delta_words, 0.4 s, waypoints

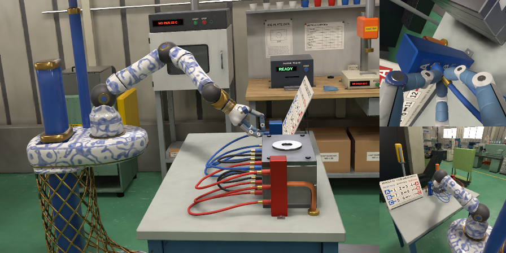R 247 539 1881, 75 65 -11, -64 76 9, 6, tips 0 -11 140, 10 5 143, -11 5 143. Base. Camera 1525, -2 26 97, 100 6 0

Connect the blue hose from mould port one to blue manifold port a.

R down 1 tipaway 0 close 5t500499500i501500500m500500501 B500500500
